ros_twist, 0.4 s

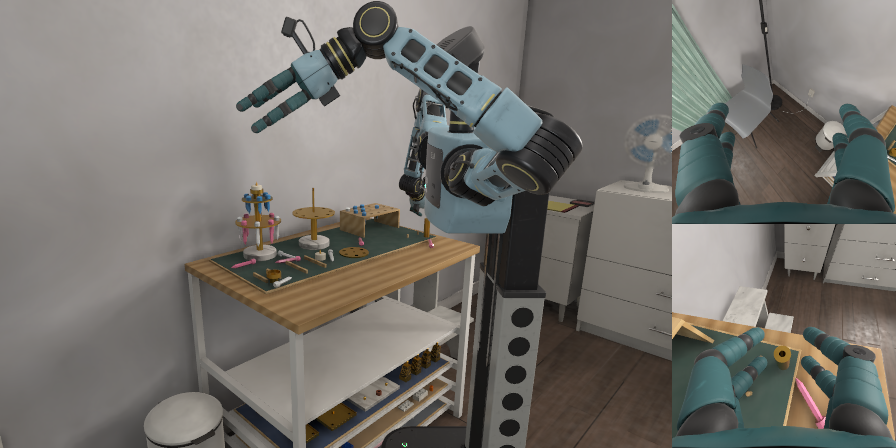R -2 -656 121, -43 -64 -64, -83 56 0, 40, tips 19 -28 131, 19 28 131, -19 28 131, -19 -28 131. L 484 428 567, 84 0 -54, 0 -100 0, 112, tips 19 66 131, 19 -66 131, -19 -66 131, -19 66 131. Base. Camera 357 1202 606, 1 -96 -28, -100 -1 0

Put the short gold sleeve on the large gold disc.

right_twist: {linear: {x: -0.016, y: -0.031, z: -0.059}, angular: {x: 0.00, y: 0.00, z: 0.00}}
right_gripper: {position: 0.040}
right_thumb: {thumb_x: 0.000, thumb_y: 0.000, thumb_z: 0.000}
right_index: {index_x: 0.000, index_y: 0.000, index_z: 0.000}
right_middle: {middle_x: 0.000, middle_y: 0.000, middle_z: 0.000}
right_ring: {ring_x: 0.000, ring_y: 0.000, ring_z: 0.000}
left_twist: {linear: {x: 0.000, y: 0.000, z: 0.000}, angular: {x: 0.00, y: 0.00, z: 0.00}}
left_gripper: {position: 0.112}
left_thumb: {thumb_x: 0.000, thumb_y: 0.000, thumb_z: 0.000}
left_index: {index_x: 0.000, index_y: 0.000, index_z: 0.000}
left_middle: {middle_x: 0.000, middle_y: 0.000, middle_z: 0.000}
left_ring: {ring_x: 0.000, ring_y: 0.000, ring_z: 0.000}
cmd_vel: {linear: {x: 0.000, y: 0.000}, angular: {z: 0.000}}
